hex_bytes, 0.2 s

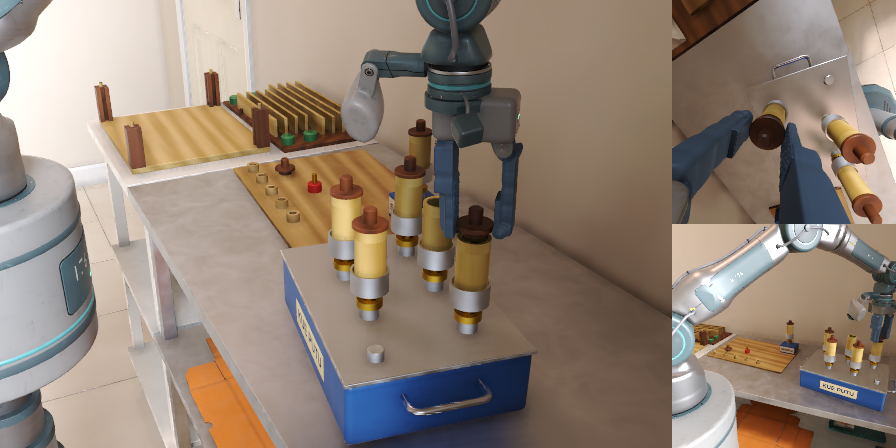R 128 350 739, 4 100 0, -95 4 32, 40. Base. Camera 572, 0 43 90, 100 1 0

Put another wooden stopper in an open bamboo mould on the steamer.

80080085B800800800A9B800800800
